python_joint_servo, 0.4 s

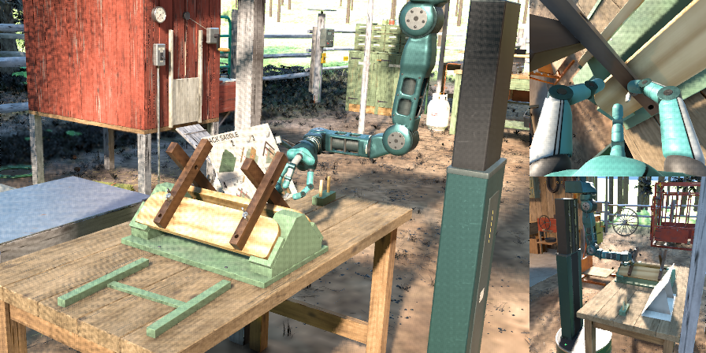R joints -2 -1 91 84 -96 77, 355 223 166, 3 71 -70, 26 -68 -68, 42, tips 0 -31 152, 22 13 151, -27 15 152. Torso joints 799. Base. Camera -480 1747 641, 50 -83 -25, -85 -52 4
arm.servo_j([-0.039, -0.024, 1.592, 1.468, -1.681, 1.348])
arm.gripper.move(0.042)
arm.move_thumb(0.000, -0.031, 0.152)
arm.move_index(0.022, 0.013, 0.151)
arm.move_middle(-0.027, 0.015, 0.152)
torso.move(0.799)
base.move(0.000, 0.000, 0.000)

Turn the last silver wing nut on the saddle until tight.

arm.servo_j([0.029, -0.056, 1.556, 1.453, -1.741, 1.272])
arm.gripper.move(0.048)
arm.move_index(0.030, 0.017, 0.153)
